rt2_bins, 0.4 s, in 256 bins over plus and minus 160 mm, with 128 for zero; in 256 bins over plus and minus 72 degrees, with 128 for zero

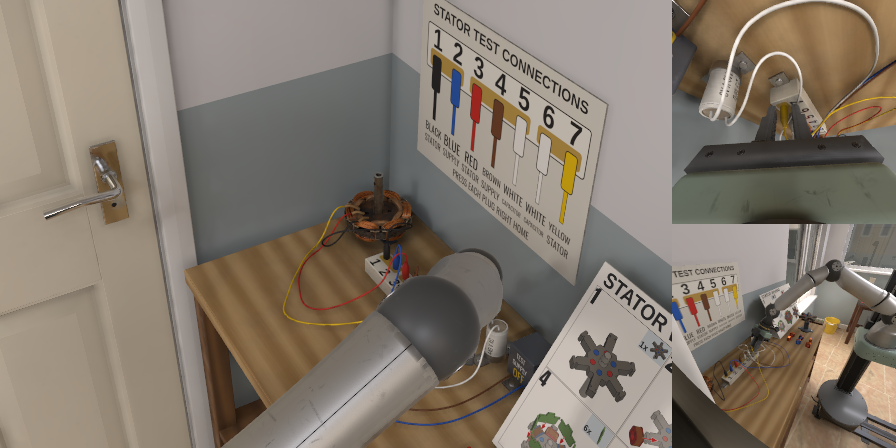R 403 -613 867, 51 -22 -83, 40 92 0, 21. Camera -467 28 1859, 71 -37 -60, -47 -88 -2

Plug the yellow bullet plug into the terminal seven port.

0 116 137 161 127 127 126 206
